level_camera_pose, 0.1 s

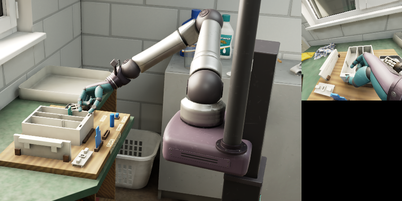R -215 672 1488, -24 68 -70, -94 1 33, 15, tips 16 26 124, 15 69 125, 7 44 73, -10 41 63, -22 40 57. Base. Camera 819, 2 39 92, 100 -4 0
R446668622476568430406501533015t500500500i500500500m500500500r500500500l500500500 B500500500

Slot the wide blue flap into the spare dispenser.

R456668610478567429404500529014t499500500i500498500m500500501r500500501
